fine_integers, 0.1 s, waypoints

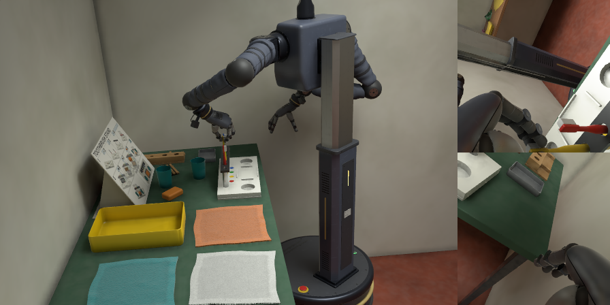R 249 -60 79, 0 0 -100, 71 70 0, 96, tips 15 -12 123, 21 106 124, 4 106 125, -13 107 122, -28 104 102. L 150 395 198, 31 -30 -90, 73 69 2, 6, tips 15 -35 125, 23 -53 124, 7 -58 126, -10 -42 57, -22 -41 52. Base. Camera -1300 1572 906, 71 -59 -38, -66 -75 -7
24903,-5975,7853,12074,29000,-6,9600,1496,-1204,12306,2110,10566,12423,396,10634,12532,-1253,10670,12162,-2814,10437,10222,14980,39470,19810,10790,24979,-2169,557,1508,-3506,12483,2289,-5285,12425,656,-5840,12567,-987,-4224,5746,-2180,-4084,5250,0,0,0

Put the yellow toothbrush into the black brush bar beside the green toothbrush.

24875,-5963,7855,12087,29005,55,9600,1492,-1200,12307,2113,10562,12425,393,10631,12533,-1256,10666,12164,-2816,10434,10224,14993,39661,19094,10683,25003,-2167,0,1435,-4217,12278,2280,-5361,12421,616,-5207,12286,-993,-4234,5713,-2111,-4084,5351,0,0,0
